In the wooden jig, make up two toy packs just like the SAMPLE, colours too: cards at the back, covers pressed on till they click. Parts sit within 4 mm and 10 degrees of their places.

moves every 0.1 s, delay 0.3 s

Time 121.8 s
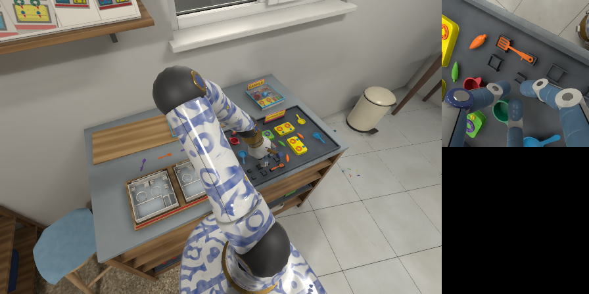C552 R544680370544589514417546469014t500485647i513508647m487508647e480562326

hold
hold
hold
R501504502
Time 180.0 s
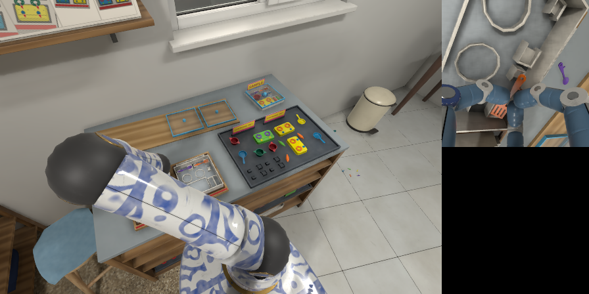C552 R433687350472589535464456582004t500485633i505504633m493504632e453563285

R502501501t500503498i497498497m503498498
Rt500501499i499499499m501499499
Rt500499500i501500500m499500500
Rt500498500i501501500m498501500
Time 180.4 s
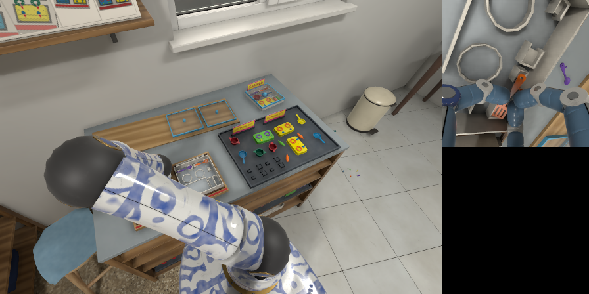C552 R434688350472589535464456582004t500485633i506504633m493504632e452564285

Rt500498500i501501500m497501500
Rt500497500i502502499m497502500
Rt500495501i505503500m493504501
Rt500494500i507504500m492505501
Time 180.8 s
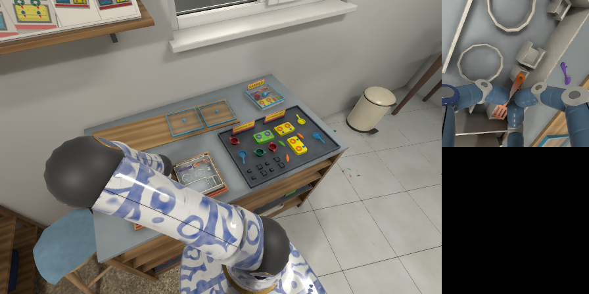C552 R434688350472589535464456582005t500484632i507504633m493504632e451564285

Rt500495501m492505502
Rt500496501m494503502
hold
Rt500501501m498501501
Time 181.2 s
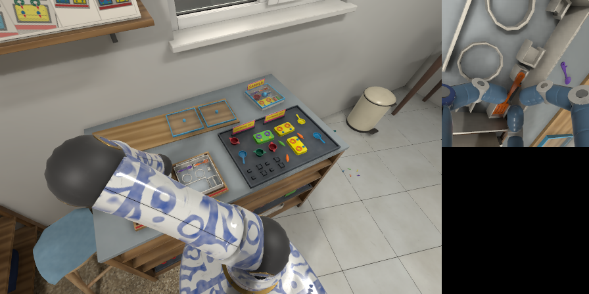C552 R434688350472589535464456582017t500481632i512508632m487508631e452564285

R500501500t500503500i497498498m501500499
Rt500504499i495497497m504498498
R500500500500500500500
R500498499t500502500
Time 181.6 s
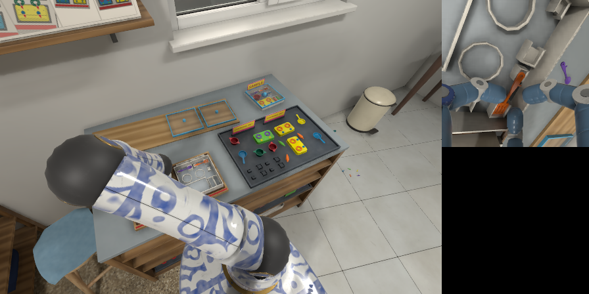C552 R434688350472589535464456582020t500481632i514509633m484509632e452564285

R501496498t500499501i504502502m498501502
R501495498t500499502
R501493498
R502491498i502501501
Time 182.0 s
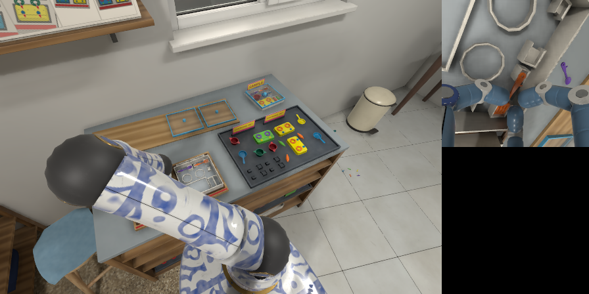C552 R434688350472589535464457582012t500484631i510506630m488507630e452563285

R502489498
R501487498e515485502
R500487499
R500491500
